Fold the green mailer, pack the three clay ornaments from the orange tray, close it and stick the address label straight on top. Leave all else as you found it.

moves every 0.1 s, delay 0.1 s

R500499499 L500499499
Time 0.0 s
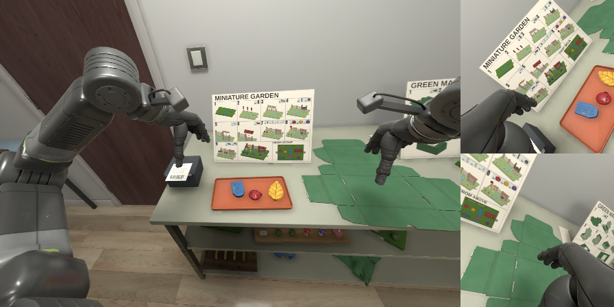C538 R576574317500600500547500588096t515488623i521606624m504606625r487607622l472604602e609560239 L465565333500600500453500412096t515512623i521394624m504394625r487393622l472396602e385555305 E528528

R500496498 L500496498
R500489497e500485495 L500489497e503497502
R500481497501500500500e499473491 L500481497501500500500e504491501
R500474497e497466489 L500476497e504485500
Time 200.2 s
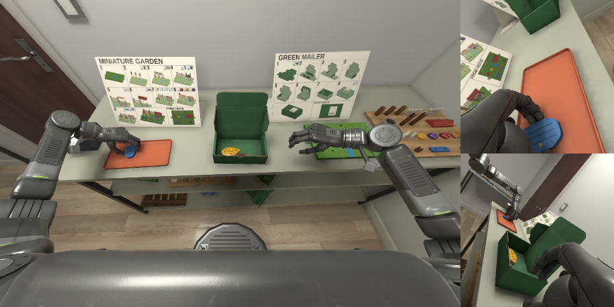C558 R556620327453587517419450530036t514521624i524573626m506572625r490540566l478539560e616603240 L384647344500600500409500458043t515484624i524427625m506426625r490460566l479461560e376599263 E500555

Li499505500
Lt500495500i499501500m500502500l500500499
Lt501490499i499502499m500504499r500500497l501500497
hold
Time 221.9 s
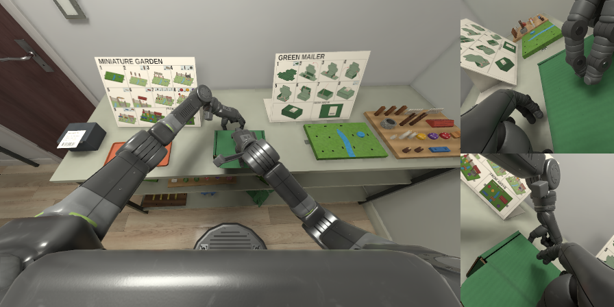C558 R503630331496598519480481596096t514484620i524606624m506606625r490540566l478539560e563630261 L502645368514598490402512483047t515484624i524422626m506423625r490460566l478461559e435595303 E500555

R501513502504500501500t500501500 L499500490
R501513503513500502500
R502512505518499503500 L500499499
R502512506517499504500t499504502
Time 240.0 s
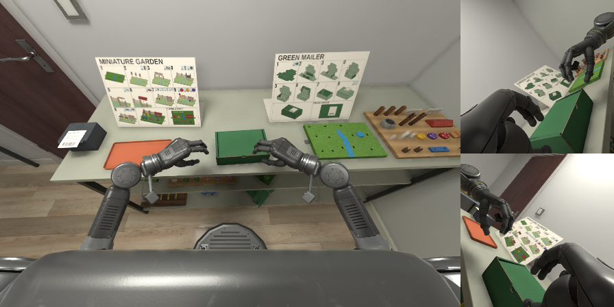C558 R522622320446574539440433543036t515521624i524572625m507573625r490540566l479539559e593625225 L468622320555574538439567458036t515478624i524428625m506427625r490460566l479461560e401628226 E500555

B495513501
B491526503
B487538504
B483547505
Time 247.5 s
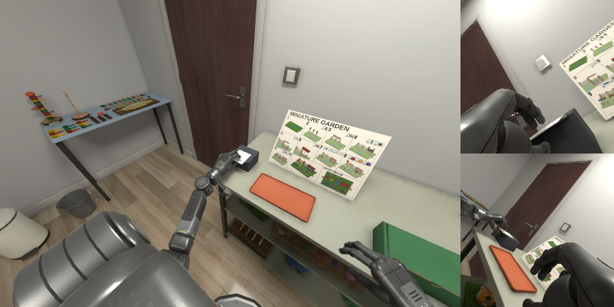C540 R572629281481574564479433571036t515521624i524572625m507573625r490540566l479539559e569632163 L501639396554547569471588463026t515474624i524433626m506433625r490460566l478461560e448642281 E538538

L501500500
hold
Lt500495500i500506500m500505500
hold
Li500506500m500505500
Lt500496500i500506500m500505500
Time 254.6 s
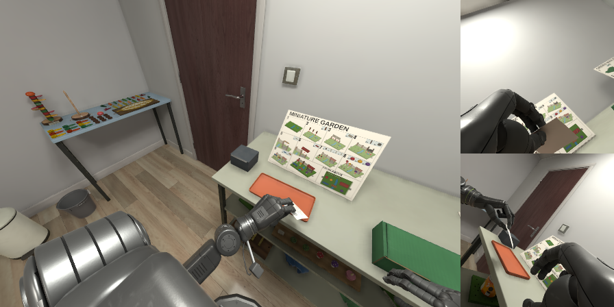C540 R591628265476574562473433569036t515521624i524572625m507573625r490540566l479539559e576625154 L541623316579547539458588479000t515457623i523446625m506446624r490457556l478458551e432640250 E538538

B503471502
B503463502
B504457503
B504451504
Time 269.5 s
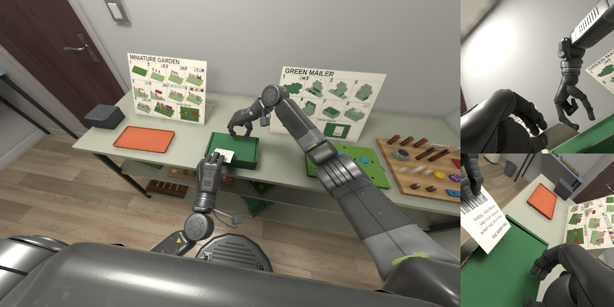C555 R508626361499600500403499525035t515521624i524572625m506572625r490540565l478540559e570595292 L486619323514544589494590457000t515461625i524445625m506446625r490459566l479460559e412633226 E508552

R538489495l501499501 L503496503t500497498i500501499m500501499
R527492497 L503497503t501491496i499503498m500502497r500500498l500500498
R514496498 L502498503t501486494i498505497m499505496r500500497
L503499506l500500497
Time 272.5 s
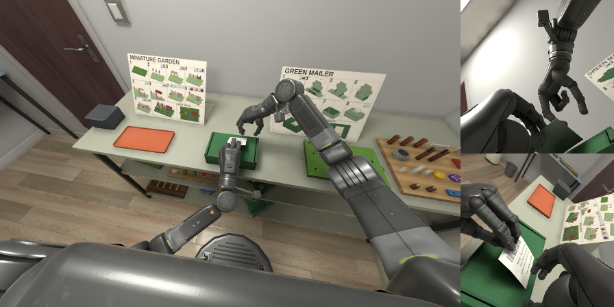C555 R512624360499600500403499525037t515521624i524573625m506573625r490540566l479539560e570595291 L501625344511533594496595467000t515458623i523447625m506447624r490458556l478459551e428637247 E508552

R474505500 L500505497496500501500e497500501
R485503499 L500503498497500501500e498500501
Le499500501
hold
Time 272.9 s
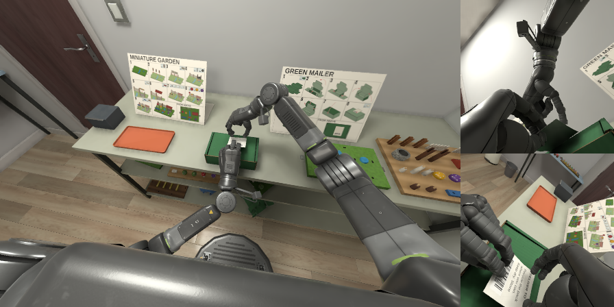C555 R503626360499600500403499525037t515521624i524573625m506573625r490540566l479539560e566596292 L501627343511538592496593462000t515458623i523447625m506447624r490458556l478459551e427637248 E508552

R501499499
hold
hold
R500503500 L500500498498500500500t501489496r500499499
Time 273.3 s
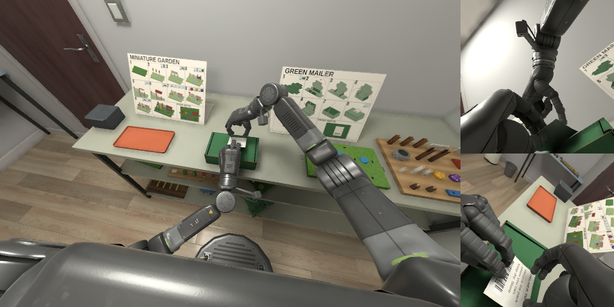C555 R503626360499600500403499525037t515521624i524573625m506573625r490540566l479539560e566596292 L501627343511538592496593462000t515458623i523447625m506447624r490458556l478459551e427637248 E508552

R500507499 L500502497496499500500
R500509499 L500503496496499500500e500500497
R501508499 L500503496496500501500e497499501
R500508499 Le497499502
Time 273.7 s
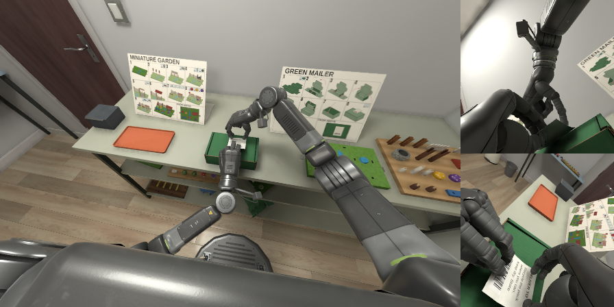C555 R503630360499600500403499525037t515521624i524573625m506573625r490540566l479539560e566597292 L500629342510543590495590457000t515458623i523447625m506447624r490457556l478459551e427637247 E508552

R500509499 L500500499499500500500
R500508499500500499500
R501507499
R501508499500500498500
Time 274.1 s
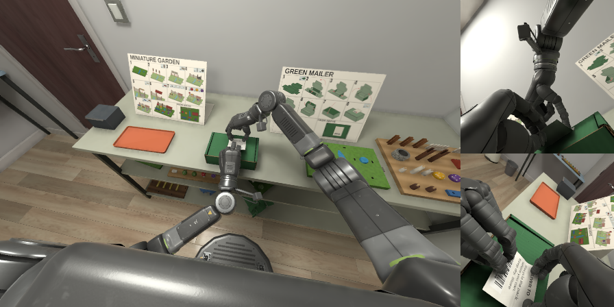C555 R503632360500600500403500525037t515521624i524573625m506573625r490540566l479539560e565598292 L501629342510544589495590456000t515458623i523447625m506447624r490457556l478459551e427637247 E508552

R501511499499500498500t500503500i500499500m500499500l500500499
Rt500507500i499497500m500497500r500501498l500500498
R502511499t500511499i499496500m500496500r500500497l501500497
Rm500496499
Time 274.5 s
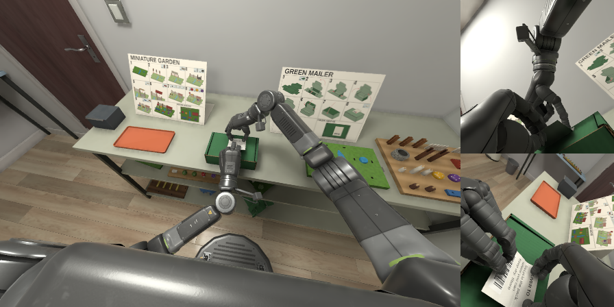C555 R503632360501600500403501525035t515521624i524573625m506570625r491540564l479539558e565598292 L501629342510544589495590456000t515458623i523447625m506447625r490457556l478459551e427637248 E508552

Rt500509499m500498500r500500497l501500497
Rt500504499i500497500m500501500r500500497
Rt500501500i500498500l500500498
Rt500499500i500499500m500502501r499501499l500501499 Lt500492497i500504498m500504498
Rt500499500l499501500 Lt500497499i500501499m500501499
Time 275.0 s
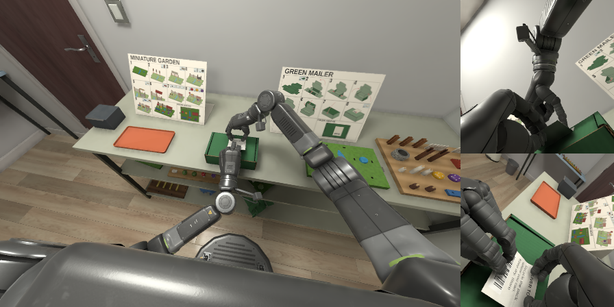C555 R503632360500600500403500525031t515525624i524572625m506570625r491540560l479539555e565598292 L501629342510544589495590456000t515458623i523447625m506447625r490457556l478459551e427637248 E508552

Rt500498500m500502500r499501501l500501501 Lt500501500i500499500m500499500
Rr500500502l500500502 Lt500501500i499498500m500499500
Rm500502501r500500503 Lt500502500i500498500m500498500
Rt500498501l500499502 Lt500502500i500497500m500497500
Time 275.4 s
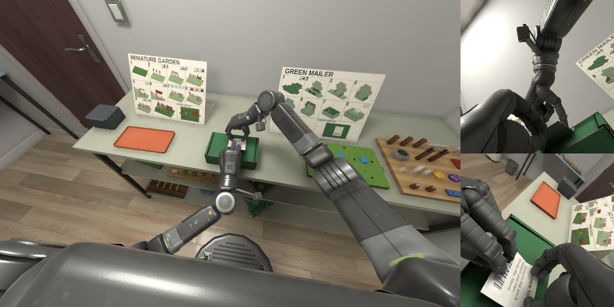C555 R503632360500600500403500525032t515524623i524572625m506571624r490540562l479540556e565598292 L501629342510544589495590456000t515461624i523445624m506446625r490457556l478459551e427637248 E508552

Ri500500501r500500502 Lt500505500i500495501m500494501r500501501l500501501
Rm500502501 Lt499507500i500495501m500494501r500501502l501502503
Rl501500501 Lt499507500r500502506l501502505
Ri500501500 Lt499505500i501498500m500498500r500501504
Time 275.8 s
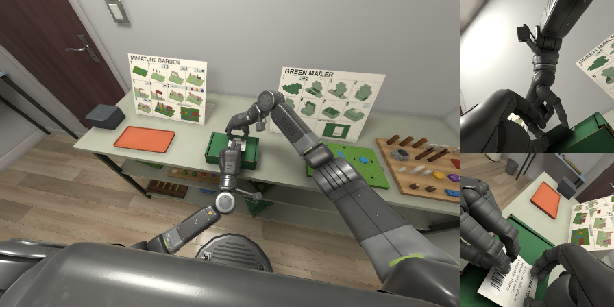C555 R503632360500600500403500525031t515524624i524571625m506571625r490540564l479539558e565598292 L501629342510544589495590456014t515468624i523440625m506439625r490459559l478461554e427637248 E508552

Rr500500501
Lr500502503l500500502
Li500499500
Lr500501503l500500502
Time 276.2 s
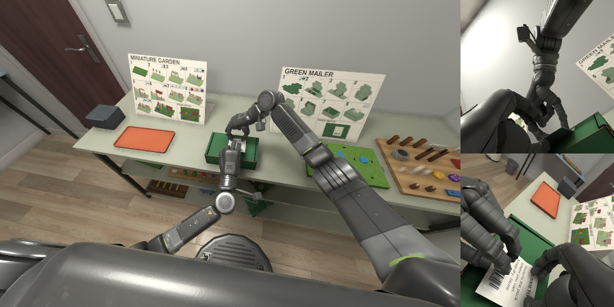C555 R503632360500600500403500525032t515525624i524572625m506571625r490540565l479539558e565598292 L501629342510544589495590456017t515471624i524439625m506438625r490461563l478461557e427637248 E508552

Lt500499500
Ll501500502
Lt500498500r500499501
Lr500499501
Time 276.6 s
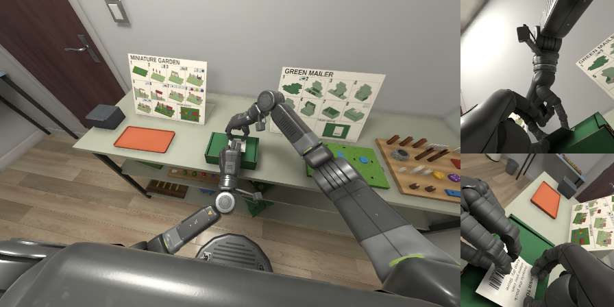C555 R503632360500600500403500525032t515525624i524572625m506571625r490540565l479539558e565598292 L501629342510544589495590456016t515470624i524438625m506438625r490461565l479461559e427637248 E508552

Lt500498500r500499501
hold
hold
L501500502
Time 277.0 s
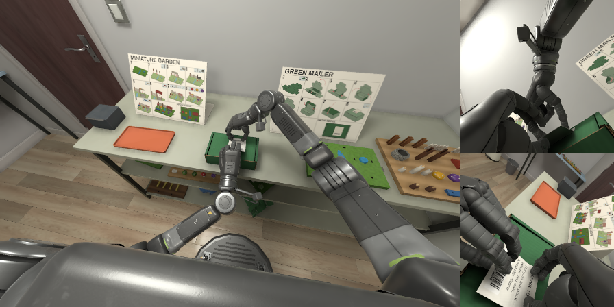C555 R503632360500600500403500525032t515525624i524572625m506571625r490540565l479539558e565598292 L501629342510544589495590456015t515468624i524438625m506438625r490460566l479461560e427637248 E508552

L501500503
Lt500500501
hold
hold
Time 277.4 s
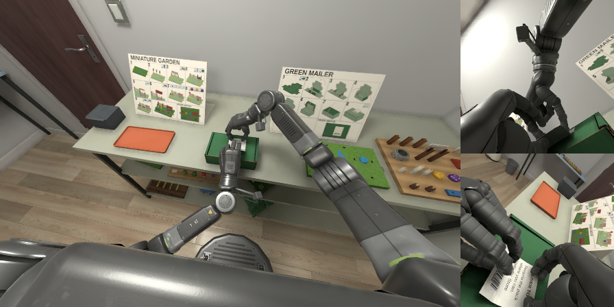C555 R503632360500600500403500525032t515525624i524572625m506571625r490540565l479539558e565598292 L501629343510544589495590456015t515468625i524438625m506438625r490460566l479461560e427637248 E508552

hold
L500501498
L499501495t500500499
L499500494
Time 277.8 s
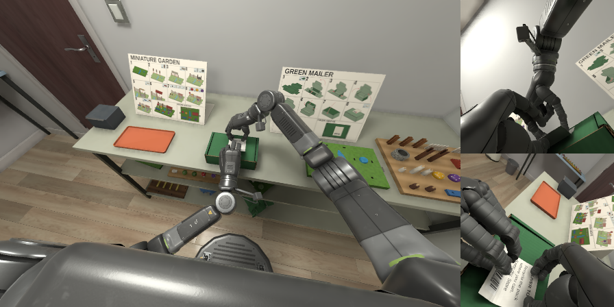C555 R503632360500600500403500525032t515525624i524572625m506571625r490540565l479539558e565598292 L500629342510544589495590456017t515470625i524438625m506438625r490460566l479461560e427637247 E508552

L499499493
L499499491t499496499
L499498490
L499498489t499495498
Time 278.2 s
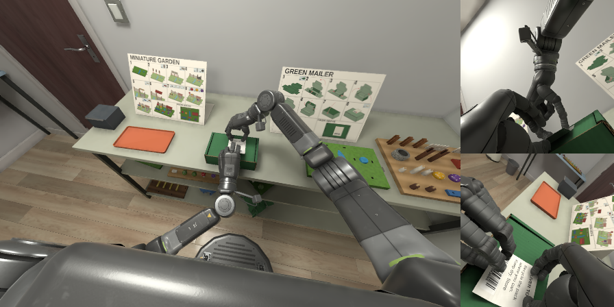C555 R503632360500600500403500525032t517524624i524571625m506571625r490540565l479539558e565598292 L500630339510544589496590456017t516471625i524438625m506438625r490460566l479461560e426637245 E508552

L499498489
Lt500499499
Lt500501501
L501501501t500502501
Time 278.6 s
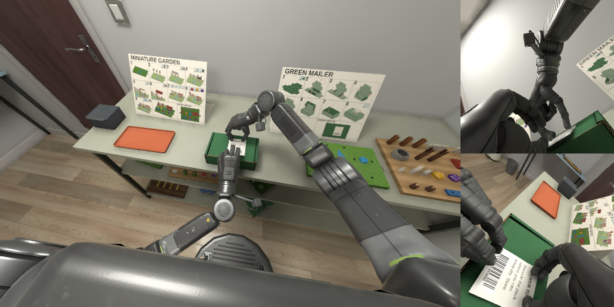C555 R503632360501600500403500525032t517524624i523572625m506571625r490540565l479539558e565598293 L500629337510544589496590457014t515467624i524438625m506438625r490460566l479461560e425637244 E508552

hold
hold
L499500497
L497500492
L491497481
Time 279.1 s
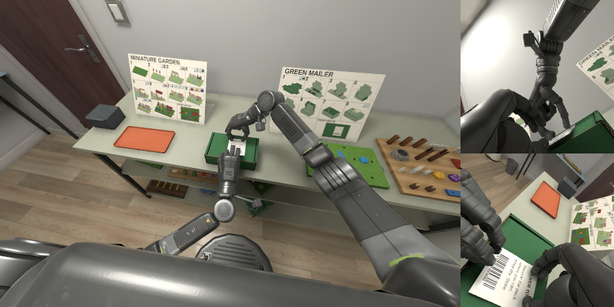C555 R503632360500600500403500525032t517524624i523572625m506571625r490540565l479539558e565598292 L499629335510544589496590456015t515468624i524438625m506438625r490460566l479461560e424637242 E508552

L484493473
L475489470
L469487473
L471488478
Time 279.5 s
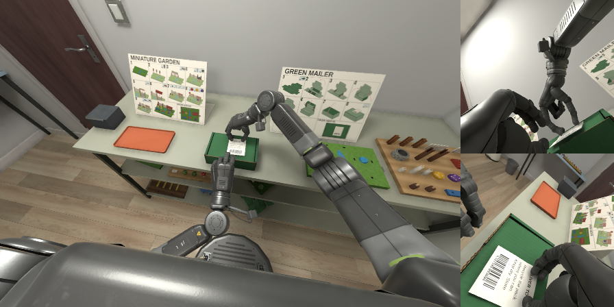C555 R503632360500600500403500525032t517524624i523572625m506571625r490540565l479539558e565598292 L491626324510544589495590456015t515468624i524438625m506438625r490460566l479461560e413634233 E508552

L479491485
L489494492
L497498499
hold
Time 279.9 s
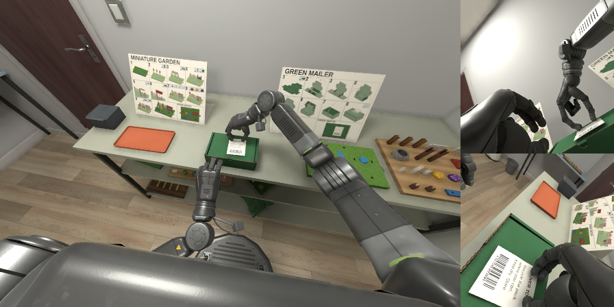C555 R503632360501600500403500525032t517524624i523571625m506571625r490540565l479539558e565598293 L483622318510544589496590456015t515468624i524438625m506438625r490460566l479461560e407631229 E508552

hold
hold
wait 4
R502506500500500500500
R501500499500501501500
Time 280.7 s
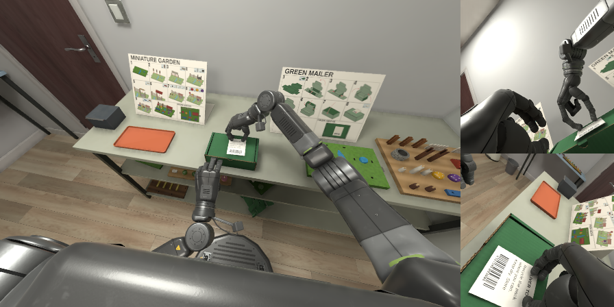C555 R503632360500600501403500525032t517524624i523572625m506571625r490540565l479539558e565598292 L483622318510544589496590456015t515468624i524438625m506438625r490460566l479461560e407631229 E508552

R501493499
R500488496500500501500
R497488482t499498500r500500501l500500501
R495495470
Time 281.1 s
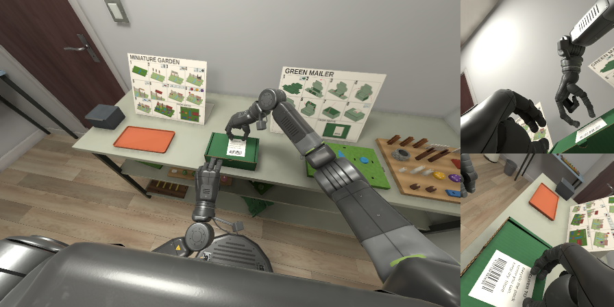C555 R503629357499600500403499526035t515522624i523572625m506572625r490540565l479539559e568599290 L483622318510544589496590456015t515468624i524438625m506438625r490460566l479461560e407631228 E508552

R496504475
R499511489
R500513498499500500500
R501511501499500499500
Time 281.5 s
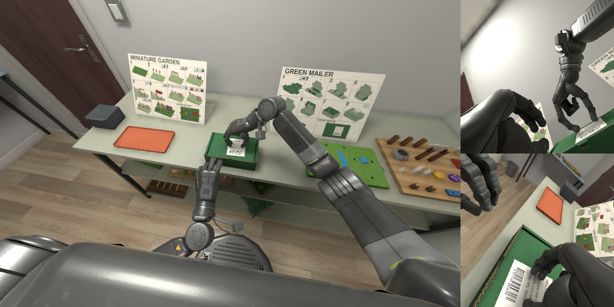C555 R501632350499600500403499526036t515521624i524572625m506572625r490540566l479539559e570603287 L483622318510544589495590456015t515468624i524438625m506438625r490460566l479461560e407631229 E508552

R500508500
R501509500499500498500
hold
R502508500m500502501
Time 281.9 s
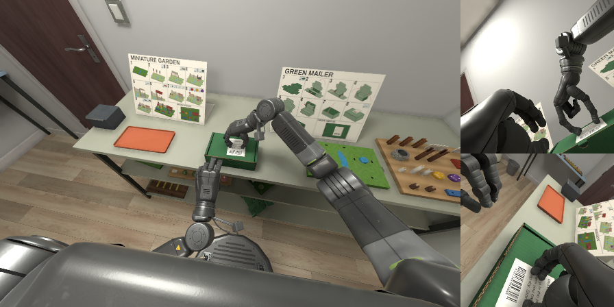C555 R501633351501600500403501526036t515520624i523572625m506571624r490540566l479539559e569603288 L483622318510544589496590457015t515468624i524438625m506438625r490460566l479461560e407631229 E508552

R502504500500500501500t500501500
R502499500
R501492499500500501500t500501500
R500487496
